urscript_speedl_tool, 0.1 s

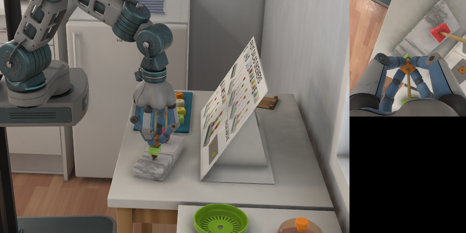R -39 705 1348, 0 100 -1, 95 0 -31, 20, tips 0 -18 158, 19 0 158, 0 20 158, -21 0 157. Base. Camera 810, 1 43 90, 100 -2 0

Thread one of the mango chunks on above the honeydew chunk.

speedl(in_tool([0.000, 0.000, 0.000, 0.00, 0.00, 0.00]), a=5)
rq_move(220)
set_thumb([0.000, -0.021, 0.007])
set_index([0.026, 0.000, 0.005])
set_middle([0.000, 0.027, 0.006])
set_ring([-0.026, 0.000, 0.006])
set_base([0.000, 0.000, 0.00])
